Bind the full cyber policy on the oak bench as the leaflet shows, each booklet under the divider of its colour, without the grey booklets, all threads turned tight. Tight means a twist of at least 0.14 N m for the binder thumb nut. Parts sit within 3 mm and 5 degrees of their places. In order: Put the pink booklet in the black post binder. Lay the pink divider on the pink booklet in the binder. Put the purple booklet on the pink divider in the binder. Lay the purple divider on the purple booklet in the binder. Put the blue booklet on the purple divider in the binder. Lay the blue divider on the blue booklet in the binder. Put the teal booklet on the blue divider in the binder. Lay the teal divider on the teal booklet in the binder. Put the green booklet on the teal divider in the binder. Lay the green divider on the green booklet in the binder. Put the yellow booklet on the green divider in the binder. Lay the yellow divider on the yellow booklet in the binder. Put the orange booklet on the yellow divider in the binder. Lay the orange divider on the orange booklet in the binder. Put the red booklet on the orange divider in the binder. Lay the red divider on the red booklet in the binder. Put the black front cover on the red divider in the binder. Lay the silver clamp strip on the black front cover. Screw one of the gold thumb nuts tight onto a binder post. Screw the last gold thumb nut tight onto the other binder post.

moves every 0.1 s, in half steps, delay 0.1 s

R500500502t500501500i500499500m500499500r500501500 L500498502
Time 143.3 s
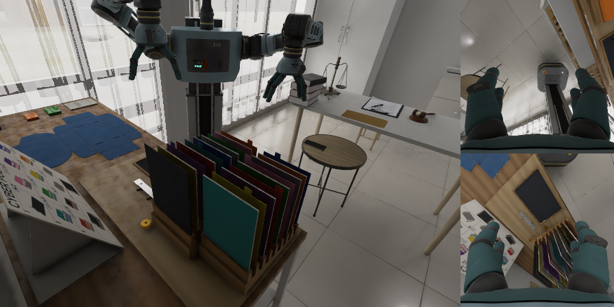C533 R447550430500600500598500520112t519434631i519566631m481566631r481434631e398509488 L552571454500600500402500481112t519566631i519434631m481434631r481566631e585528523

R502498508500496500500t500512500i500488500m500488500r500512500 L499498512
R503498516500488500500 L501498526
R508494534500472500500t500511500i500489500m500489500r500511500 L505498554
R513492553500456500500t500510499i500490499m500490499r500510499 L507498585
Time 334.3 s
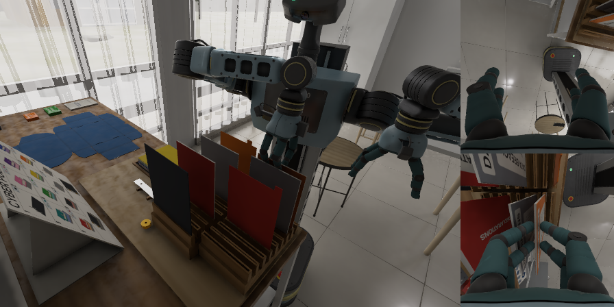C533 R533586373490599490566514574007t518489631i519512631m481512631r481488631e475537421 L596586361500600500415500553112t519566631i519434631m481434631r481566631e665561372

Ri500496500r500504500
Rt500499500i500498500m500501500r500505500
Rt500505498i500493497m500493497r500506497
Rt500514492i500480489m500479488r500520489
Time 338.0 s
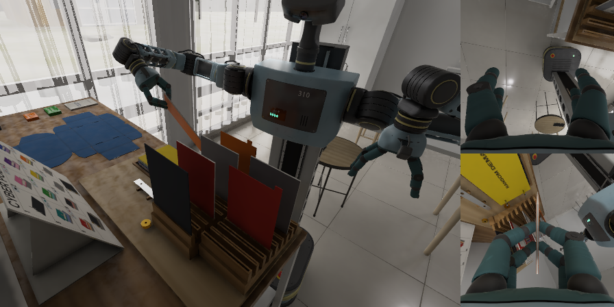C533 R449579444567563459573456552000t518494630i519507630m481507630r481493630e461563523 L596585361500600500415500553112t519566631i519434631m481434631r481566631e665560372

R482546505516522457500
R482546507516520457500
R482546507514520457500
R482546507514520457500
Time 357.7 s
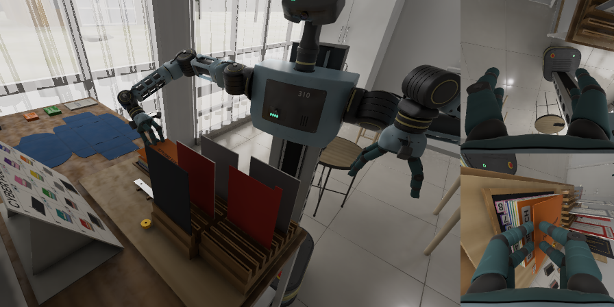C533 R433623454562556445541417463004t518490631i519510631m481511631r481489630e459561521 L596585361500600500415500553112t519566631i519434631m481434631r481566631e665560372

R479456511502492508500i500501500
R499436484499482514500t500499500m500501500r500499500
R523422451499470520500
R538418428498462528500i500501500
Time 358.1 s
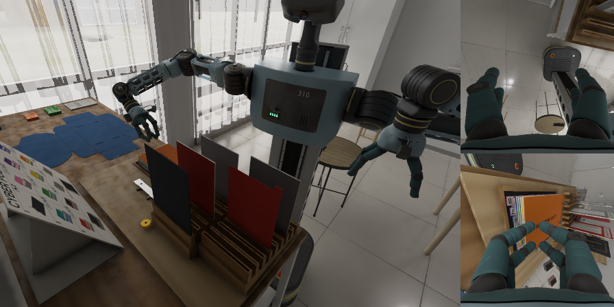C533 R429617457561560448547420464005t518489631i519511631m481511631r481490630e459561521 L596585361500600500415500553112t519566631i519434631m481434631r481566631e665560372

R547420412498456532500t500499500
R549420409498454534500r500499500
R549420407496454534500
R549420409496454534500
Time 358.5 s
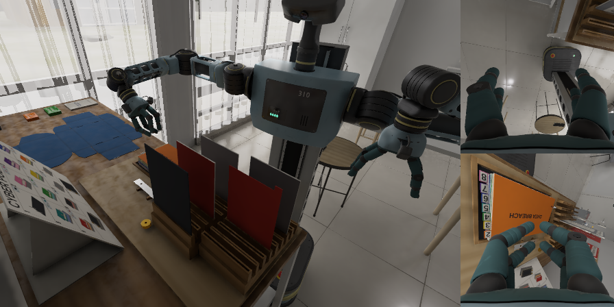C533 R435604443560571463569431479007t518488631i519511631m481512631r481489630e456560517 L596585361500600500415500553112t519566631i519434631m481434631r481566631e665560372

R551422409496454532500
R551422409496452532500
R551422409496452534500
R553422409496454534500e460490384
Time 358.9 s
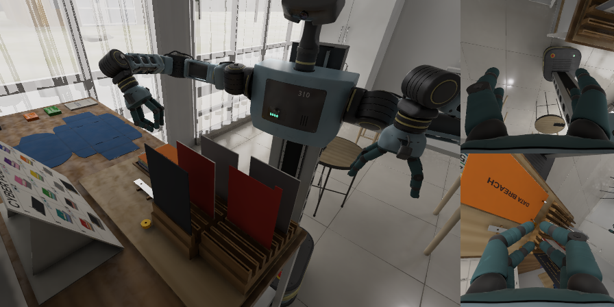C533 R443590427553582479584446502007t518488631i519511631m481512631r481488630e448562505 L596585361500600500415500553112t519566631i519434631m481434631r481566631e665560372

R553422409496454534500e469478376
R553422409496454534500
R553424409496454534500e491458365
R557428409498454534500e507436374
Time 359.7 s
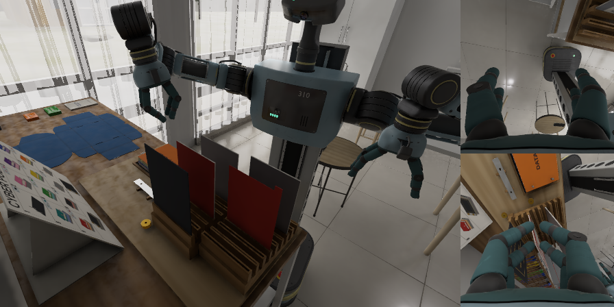C533 R462566394520598499583483554007t518488631i519511631m481512631r481488630e444546462 L596585361500600500415500553112t519566631i519434631m481434631r481566631e665560372

R581524414496462528500e554436425
R570542430497472520500
R551554453495484512500
R532560472496492504500
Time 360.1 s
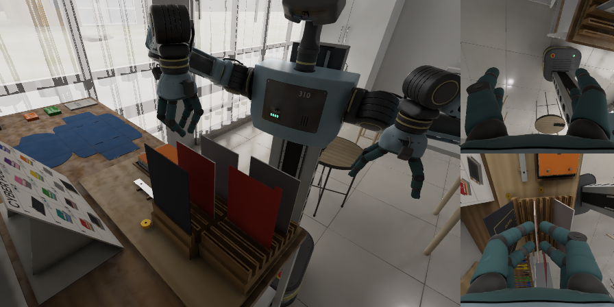C533 R476568378502600502569497572007t518488631i519511631m481512631r481488630e453535448 L596586361500600500415500553112t519566631i519434631m481434631r481566631e665560372

R513556489
R504546498
R500532502
R500520502
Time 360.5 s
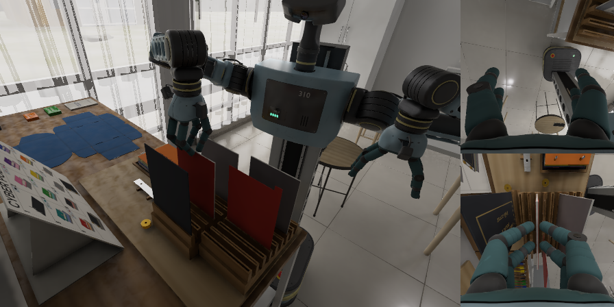C533 R480578374500600500567500575007t518488631i519511631m481512631r481488630e454537444 L596585361500600500415500553112t519566631i519434631m481434631r481566631e665561372

hold
hold
hold
hold
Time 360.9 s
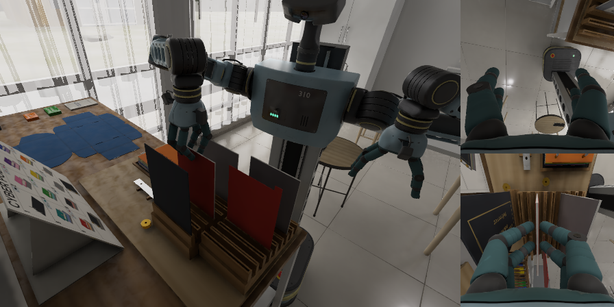C533 R480580374500600500567500574007t518488631i519511631m481512631r481488630e453538444 L596585361500600500415500553112t519566631i519434631m481434631r481566631e665561372

R500500504
Rt500504500i500496500m500496500r500503500
hold
Rt500504500m500496500
Rt500500501i500496500m500496500r500503500
Rt500499500i500501500m500501500r500504500
Rt500504498i500494497m500494497r500505498
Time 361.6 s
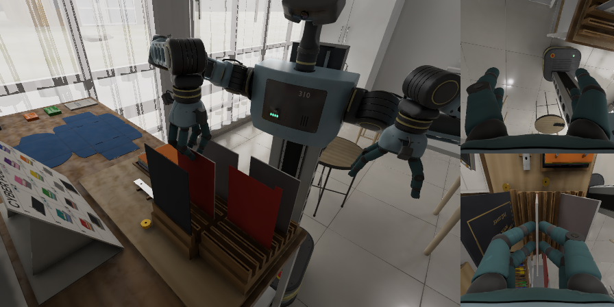C533 R480580374500600500567500574002t518490632i519508631m481508631r481490631e453538445 L596585361500600500415500553112t519566631i519434631m481434631r481566631e665561372

Rt500514493i500481490m500481490r500518491
Rt500522488i500469480m500469480r500529481
R500496502t500523486i500466476m500466476r500533476
R500488502
R500476502i500468477r500532477
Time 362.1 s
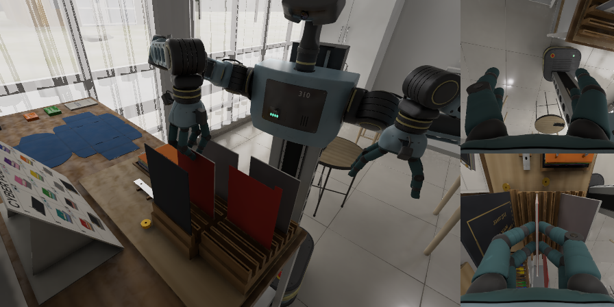C533 R480580374500600500567500574000t518493630i519507630m481507630r481493630e453538444 L596585361500600500415500553112t519566631i519434631m481434631r481566631e665561372

R500456504
R496438508
R479432521494500496500
R458438540491500489500
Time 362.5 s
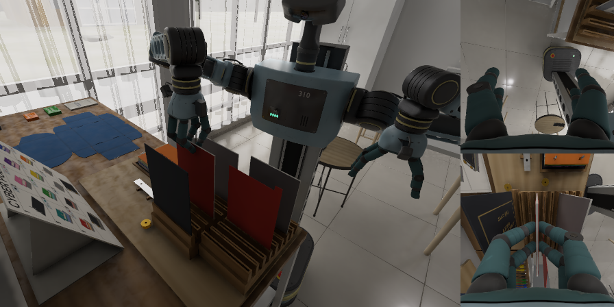C533 R479574374501600500567500574000t518493630i519507630m481506630r481493630e454536444 L596586361500600500415500553112t519566631i519434631m481434631r481566631e665561372

R433452562483500481500
R414464579479500477500
R403472589477500475500
R399474593477500473500
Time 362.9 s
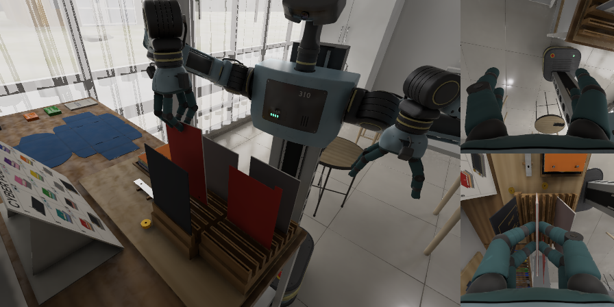C533 R470565382510599491567500574000t518493630i519507630m481506630r481493630e448538457 L596586361500600500415500553112t519566631i519434631m481434631r481566631e665561372

R401476591477500473500
R407480587480502471500e487540597
R424492578486506469500e495534584
R442506567494510468500
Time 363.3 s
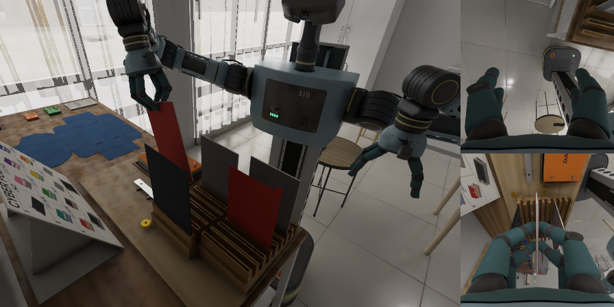C533 R453560398526594477567500574000t518493630i519507630m481506630r481493630e443546477 L596585361500600500415500553112t519566631i519434631m481434631r481566631e666561372

R463522554502516466500
R478536543508520464500
R486542539510520462500
R490544538510520460500
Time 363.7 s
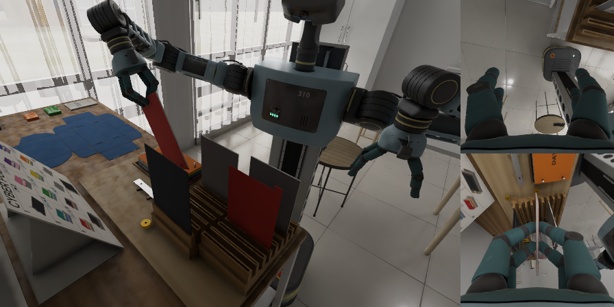C533 R445563408542586472572487568000t518493630i519507630m481506630r481493630e443551487 L596585361500600500415500553112t519566631i519434631m481434631r481566631e665561372

R490544538510522460500
R490544538512522461500
R490544540512522461500
R492544538512520461500
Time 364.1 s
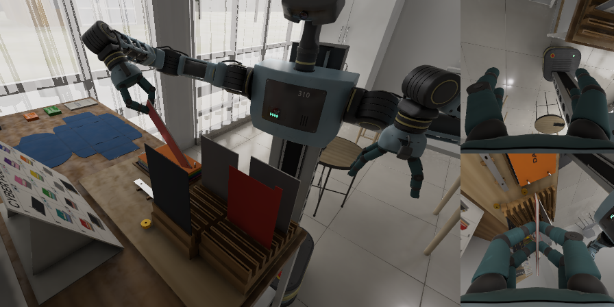C533 R443571414558576471574465557000t519493630i519507630m481506630r481493630e444557494 L596585361500600500415500553112t519566631i519434631m481434631r481566631e665561372

R492546538510520460500
R492544538510520460500t500521488i500467476
R490544540512522461500
R490544540512522461500
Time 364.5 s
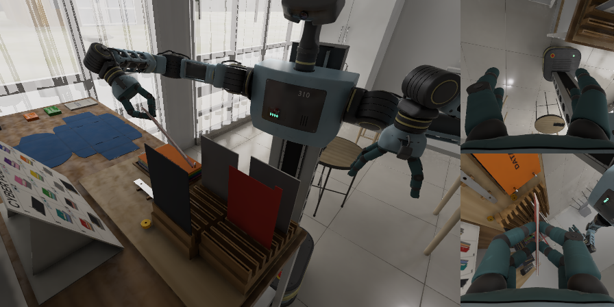C533 R442579421571562467570444545000t519493630i519507630m481506630r481493630e446561500 L596585361500600500415500553112t519566631i519434631m481434631r481566631e665561372

R492546540512520461500
R492546538510520462500
R492546538510520462500
R492544538510522462500
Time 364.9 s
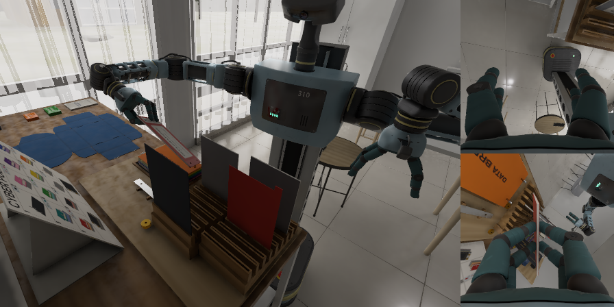C533 R440587427580546461559425532000t519493630i519507630m481506630r481493630e448563505 L596585361500600500415500553112t519566631i519434631m481434631r481566631e665560372

R494544538512522461500
R494544540512522461500
R494546540512520461500
R492546540510520460500
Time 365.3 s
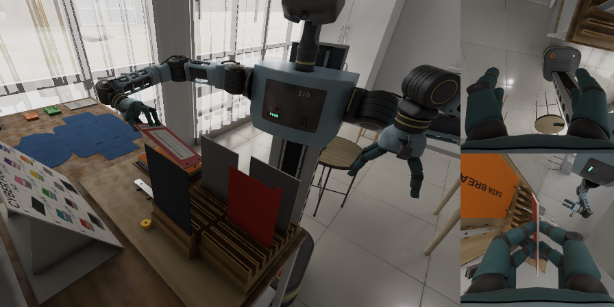C533 R439595433583529452542411519000t519493630i519507630m481506630r481493630e450565509 L596585361500600500415500553112t519566631i519434631m481434631r481566631e665560372

R492546538510520460500
R494544538510522462500
R496544538510522462500
R496544538510520464500
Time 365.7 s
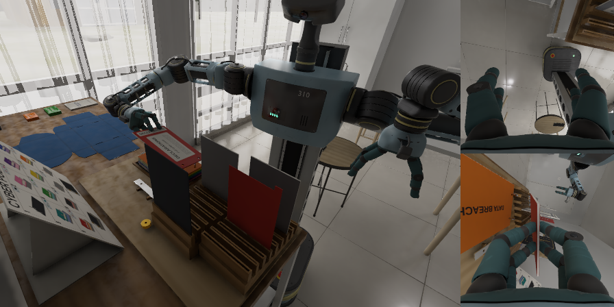C533 R437603440581512443521403509000t519493630i519507630m481506630r481493630e451566510 L596585361500600500415500553112t519566631i519434631m481434631r481566631e665560372

R496544532510516468500
R497542524507514474500
R499534514
R502524508502504494500
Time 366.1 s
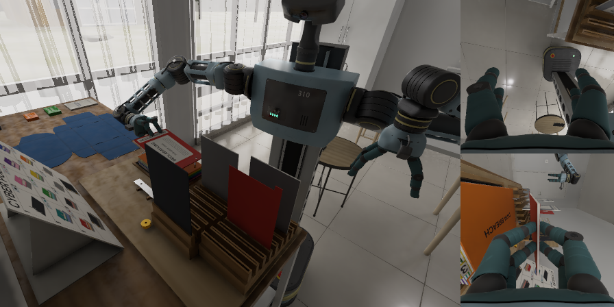C533 R436610445576500435502400502000t519493630i519507630m481507630r481493630e450567510 L596585361500600500415500553112t519566631i519434631m481434631r481566631e665560372

R502512502
hold
R502500502500500500500
hold
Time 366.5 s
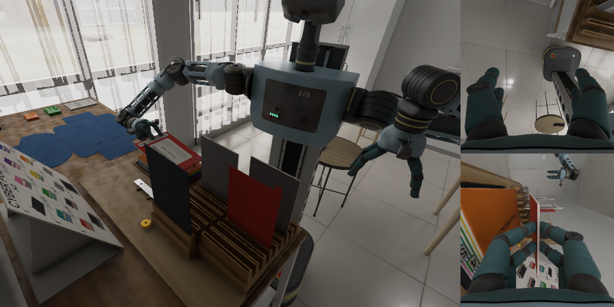C533 R436614446574499433499400501000t519493630i519507630m481507630r481493630e450568508 L596585361500600500415500553112t519566631i519434631m481434631r481566631e665560372

hold
R499504512
R497508524
R496512532500500502500
R496510532
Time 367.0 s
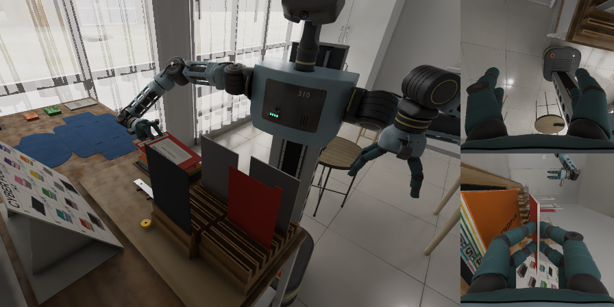C533 R435615448574499433499400501000t519493630i519507630m481507630r481493630e450568508 L596585361500600500415500553112t519566631i519434631m481434631r481566631e665560372

R499508522
R501508512500500502500
R504522502502500504500
R504538500504500506500
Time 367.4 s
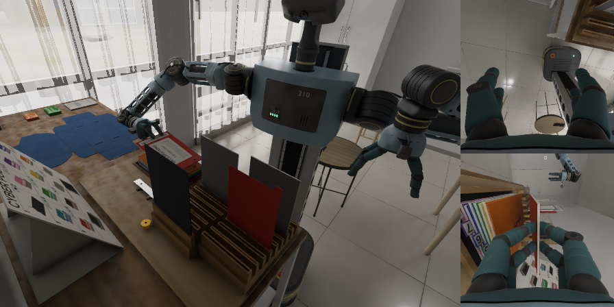C533 R434617452574500433500400501000t519493630i519507630m481507630r481493630e450568508 L596585361500600500415500553112t519566631i519434631m481434631r481566631e665560372

R504534500
hold
hold
hold
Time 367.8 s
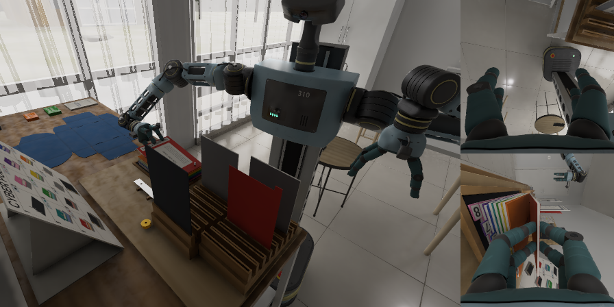C533 R435622452574503433503400499000t519493630i519507630m481507630r481493630e448569505 L596585361500600500415500553112t519566631i519434631m481434631r481566631e665560372

hold
Rt500515492i500473483m500474483r500525485
Rt500505498i500490496m500490496r500509496
Rt500499500i500501500m500501500r500499500
Rt500498500i500502500m500502500r500498500
hold
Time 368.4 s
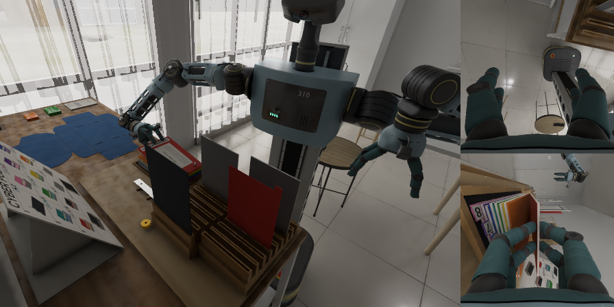C533 R435622452574503433503400499000t519492630i519508631m481508631r481492630e448569505 L596585361500600500415500553112t519566631i519434631m481434631r481566631e665560372

hold
R502498500502500502500
R502498500504500504500
R502498500509502511500
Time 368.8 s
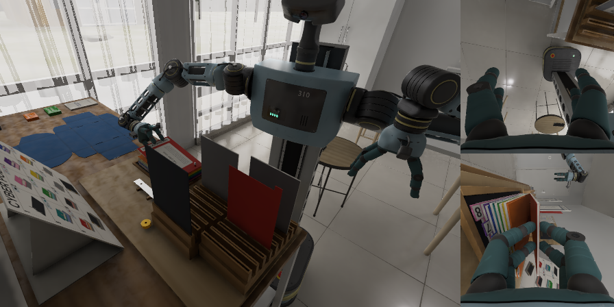C533 R435622452574504433503400498003t519491630i519510631m481509631r481490630e448569506 L596585361500600500415500553112t519566631i519434631m481434631r481566631e665560372

R504498500517500519500
R504498498525500527500r500500499
R506498496530500534500
R506496496532500536500
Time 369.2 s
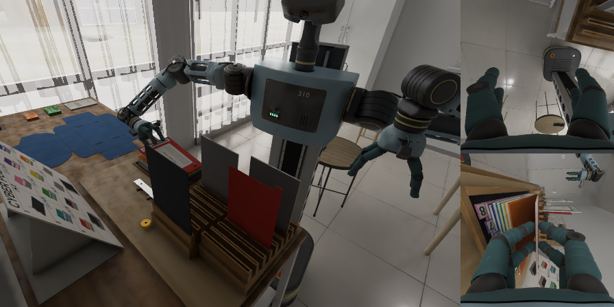C533 R435623452573520434515402487003t519491630i519510631m481509631r481490630e451567511 L596585361500600500415500553112t519566631i519434631m481434631r481566631e665560372

R506496498534500538500
R502496500532500536500r500501500e532486542
R494496508528500532500t500501499
R483498515521500523500
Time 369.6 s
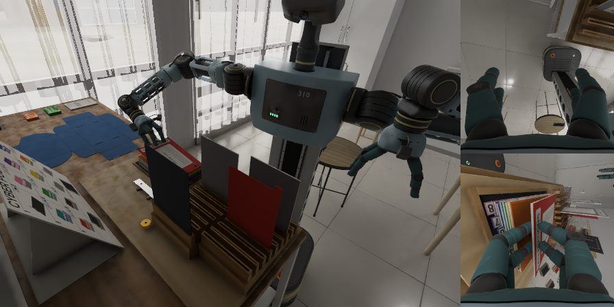C533 R435623452565548441536412468003t519490630i519510631m481510631r481489630e457563519 L596585361500600500415500553112t519566631i519434631m481434631r481566631e665560372

R468496528511500515500
R460490536506500506500i500499499m500499499r500502500
R466472530502496504500
R483452511500490506500t500500501i500501500m500501500r500500501
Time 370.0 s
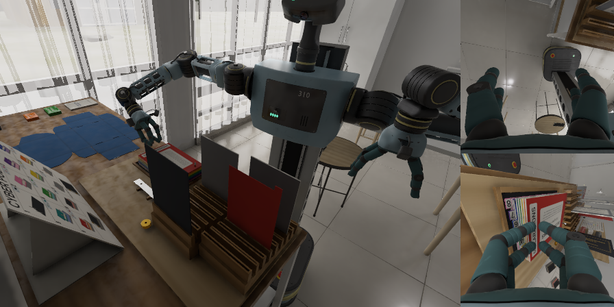C533 R430622456561557445543418462002t519491629i519510630m481509630r481490630e459562521 L596585361500600500415500553112t519566631i519434631m481434631r481566631e665561372

R509434476499478516500t500498502m500502501r500498501
R531422448499468524500i500502501
R546420426498460530500t500498501i500502501m500502501
R552420419498456532500r500498500e483506483
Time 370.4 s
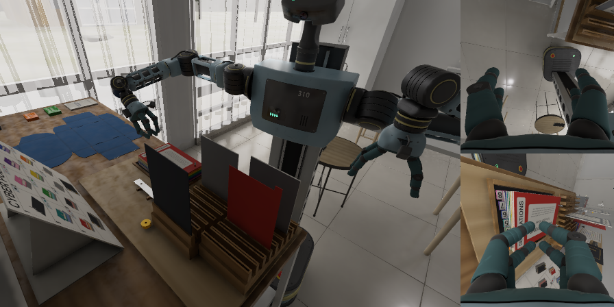C533 R431611452562564454556423469005t519489631i519511631m481511631r481489631e459561521 L596585361500600500415500553112t519566631i519434631m481434631r481566631e665560372

R555422415496454532500t500499500m500501500
R557422415496452534500
R557424415496452534500
R559424415496452534500
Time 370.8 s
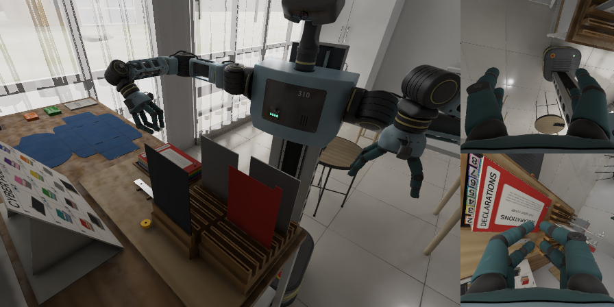C533 R440598437558576470577437489007t519488631i519512631m481512631r481488631e455562516 L596585361500600500415500553112t519566631i519434631m481434631r481566631e665560372

R559424415496454534500
R559424415496454534500
R559424415498454532500
R559424415498452532500
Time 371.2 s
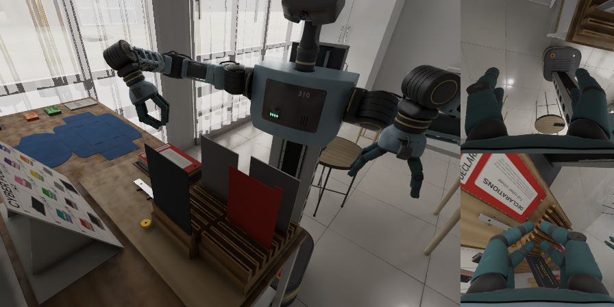C533 R450585422547587485588455513007t519488631i519512631m481512631r481488631e447561502 L596585361500600500415500553112t519566631i519434631m481434631r481566631e665560372

R559424415496452534500e475466372
R559426415496454534500e489452375
R565432413496456532500e503440376
R573444412496460530500e516428385
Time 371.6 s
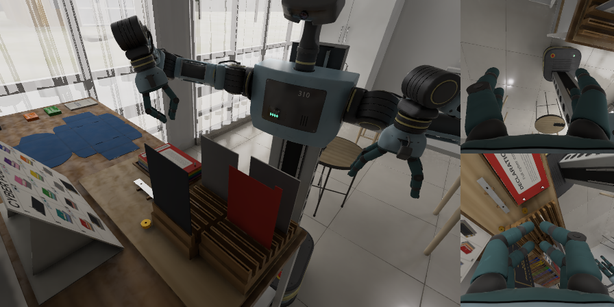C533 R459572407531595495588474540007t519488631i519512631m481512631r481488631e441556480 L596585361500600500415500553112t519566631i519434631m481434631r481566631e665560372

R587462407497466524500e528426391
R601480401497472520500e540428394
R610496398497478516500e550440387
R614502396497480516500
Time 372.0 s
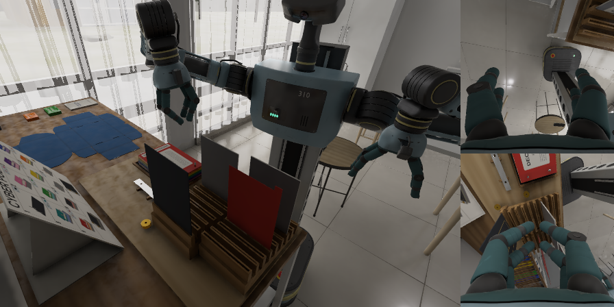C533 R474565390516599500581487558007t519488631i519512631m481512631r481488631e445543460 L596585361500600500415500553112t519566631i519434631m481434631r481566631e665560372

R616506396497480514500
R616506394495480514500
R616508396495480514500
R612510398495482512500
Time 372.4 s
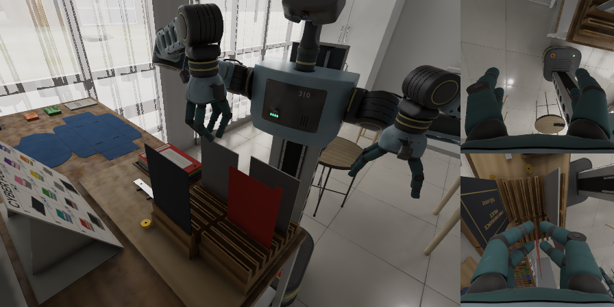C533 R494566371507600501574494567007t519488631i519512631m481512631r481488631e458536438 L596585361500600500415500553112t519566631i519434631m481434631r481566631e665560372

R601524409495486510500
R584540424496488508500
R557554449
R534558470
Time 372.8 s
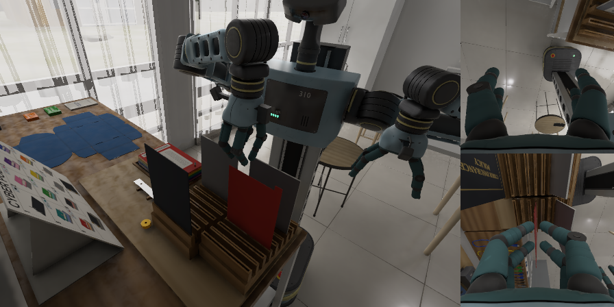C533 R511571355500600501567499574007t519488631i519512631m481512631r481488631e476535422 L597586361500600500415500553112t519566631i519434631m481434631r481566631e665560372

R513554487
R504544496
R500530502
R500518502
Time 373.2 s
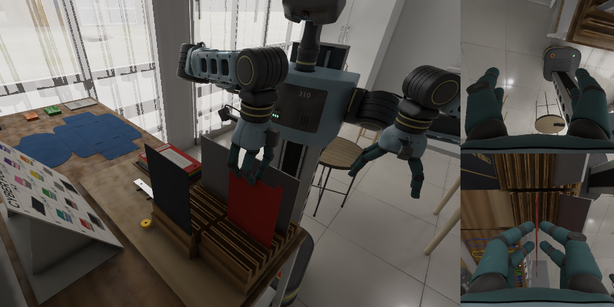C533 R514580352500600500567500574007t519488631i519512631m481512631r481488631e479539418 L596585361500600500415500553112t519566631i519434631m481434631r481566631e665560372

R498510504500500500500
hold
hold
hold
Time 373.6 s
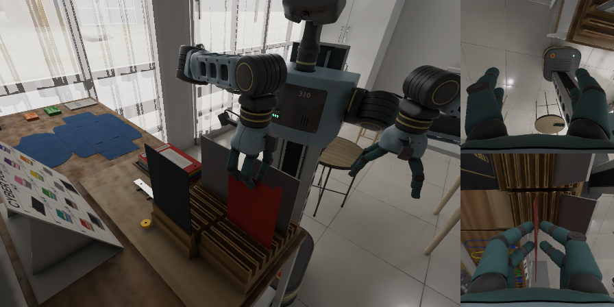C533 R514582352500600500567500574007t519488631i519512631m481512631r481488631e478540418 L596586361500600500415500553112t519566631i519434631m481434631r481566631e665560372

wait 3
R498500504
hold
hold
R500498504
hold
R500498504
Rt500505500i500495500m500495500r500504500
hold
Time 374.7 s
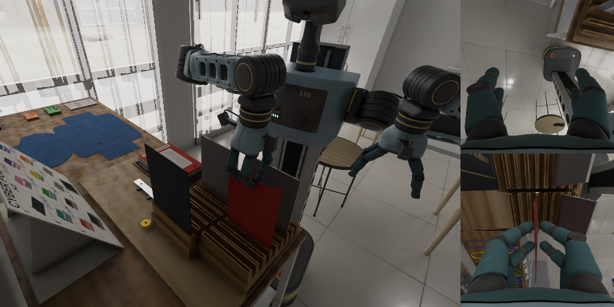C533 R514582352500600500567500574007t519488631i519512631m481512631r481488631e478540418 L596586361500600500415500553112t519566631i519434631m481434631r481566631e665560372

Rt500505500i500494500m500495500
Rt500505500i500495500m500495500r500504500
Rt500500499i500499500m500498500r500504501
Rt500500499m500500499r500504500
